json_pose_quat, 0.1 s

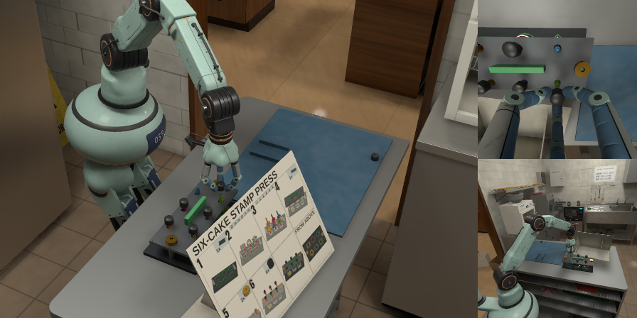R 434 -377 123, 1 0 -100, 62 79 0, 20, tips 0 -18 146, 16 9 145, -15 9 146. Base. Camera 859 -1611 1211, -23 76 -61, 95 30 2
{"arm": {"position": [0.434, -0.377, 0.123], "rotation": [0.003, 0.326, 0.945, -0.001], "gripper": 0.020, "thumb": [0.000, -0.018, 0.146], "index": [0.016, 0.009, 0.145], "middle": [-0.015, 0.009, 0.146]}, "base": [0.000, 0.000, 0.000]}

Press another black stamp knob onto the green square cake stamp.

{"arm": {"position": [0.434, -0.376, 0.112], "rotation": [0.003, 0.326, 0.945, -0.002], "gripper": 0.005, "thumb": [0.000, -0.014, 0.144], "index": [0.011, 0.007, 0.144], "middle": [-0.010, 0.005, 0.143]}}
